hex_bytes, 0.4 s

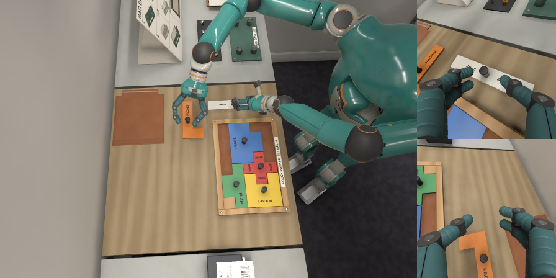R -61 1004 534, -24 70 -67, -97 -22 13, 41, tips 0 -30 145, 12 28 146, -12 28 146. L 149 1089 668, -48 71 52, 85 23 47, 40, tips 0 30 146, 12 -28 147, -12 -28 146. Base. Camera 1158, 1 91 42, 100 -2 0

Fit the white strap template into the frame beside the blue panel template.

800800800800800800AD98008008008008008008008008007F279D8B785A7E47C5ADF800800800800800800800800800800800800
